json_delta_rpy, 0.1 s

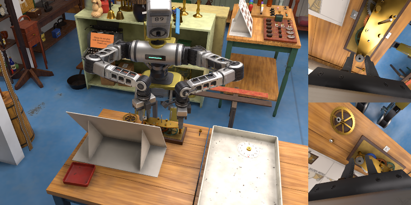R 416 2 91, 0 0 -100, -67 74 0, 32. L 434 191 90, 0 0 -100, -99 -16 0, 32. Base. Camera 1556 278 1049, -79 -16 -59, -19 98 0

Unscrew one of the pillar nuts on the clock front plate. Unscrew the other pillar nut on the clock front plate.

{"right": {"rotation": {"roll": 0.0, "pitch": 0.0, "yaw": -11.4}}, "left": {"rotation": {"roll": 0.0, "pitch": 0.0, "yaw": -11.3}}}
